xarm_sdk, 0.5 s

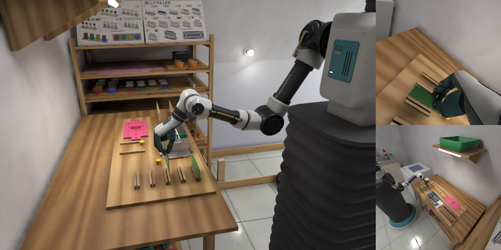R 543 -277 141, 1 0 -100, 100 -5 1, 0, tips 15 39 124, 24 52 125, 6 52 126, -10 40 60, -21 40 54. Base. Camera 674 605 630, -22 -89 -39, -97 25 -2
arm.set_servo_cartesian([543.1, -276.7, 140.7, 179.6, 0.0, 87.1])
arm.set_gripper_position(0)
arm.move_thumb(14.9, 39.3, 124.2)
arm.move_index(24.3, 51.8, 125.1)
arm.move_middle(6.1, 52.4, 125.7)
arm.move_ring(-9.5, 40.4, 59.7)
arm.move_little(-20.7, 40.0, 54.2)
base.move(0.0, 0.0, 0.0)

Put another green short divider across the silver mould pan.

arm.set_servo_cartesian([536.2, -302.5, 191.2, 180.5, 0.8, 80.6])
arm.move_thumb(16.8, 56.3, 117.5)
arm.move_index(21.9, 43.5, 121.5)
arm.move_middle(5.6, 44.1, 121.3)
arm.move_ring(-10.5, 42.1, 56.3)
arm.move_little(-21.1, 41.0, 51.4)
base.move(0.1, -0.1, 0.0)
